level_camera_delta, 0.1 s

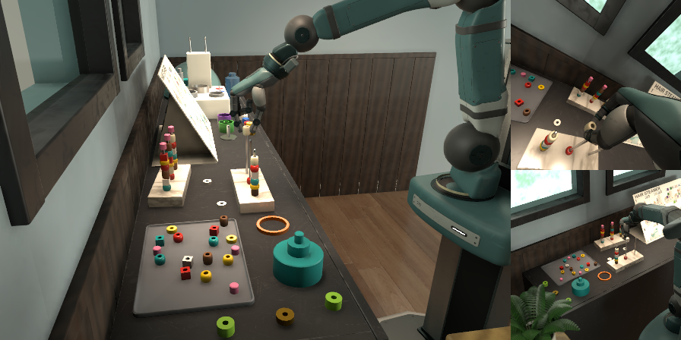R -20 275 906, -3 99 -10, -98 0 22, 4, tips 15 33 124, 16 60 125, 7 44 63. Base. Camera 454, 0 39 92, 100 0 0

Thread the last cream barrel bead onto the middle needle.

R506507513500503500496t501510497i501491497m500500500 B500500500
